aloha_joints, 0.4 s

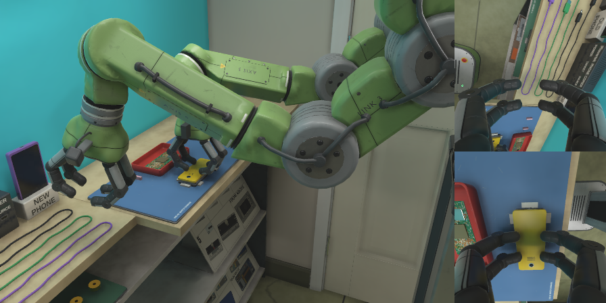R joints -24 -10 46 66 135 128 -21, 454 -32 869, 1 1 -100, -100 0 -1, 28, tips 18 -22 130, 18 22 129, -18 22 129, -18 -21 130. L joints 13 -29 62 86 137 124 -40, 474 293 977, 32 8 -95, 90 28 33, 25, tips 18 21 131, 18 -21 131, -18 -20 131, -18 21 131. Torso joints 781. Camera 13 702 1325, 40 -81 -43, -90 -43 -2
[0.235, -0.511, 1.085, 1.500, 2.385, 2.165, -0.695, 0.20, 0.018, 0.021, 0.131, 0.018, -0.021, 0.131, -0.018, -0.020, 0.131, -0.018, 0.021, 0.131, -0.414, -0.166, 0.805, 1.152, 2.350, 2.227, -0.375, 0.22, 0.018, -0.022, 0.130, 0.018, 0.022, 0.129, -0.018, 0.022, 0.129, -0.018, -0.021, 0.130, 0.781]

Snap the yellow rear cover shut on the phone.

[0.235, -0.513, 1.089, 1.500, 2.383, 2.169, -0.698, 0.20, 0.018, 0.021, 0.131, 0.018, -0.021, 0.131, -0.018, -0.020, 0.131, -0.018, 0.021, 0.131, -0.415, -0.172, 0.823, 1.148, 2.332, 2.258, -0.394, 0.23, 0.018, -0.022, 0.131, 0.018, 0.022, 0.132, -0.018, 0.022, 0.132, -0.018, -0.023, 0.132, 0.781]
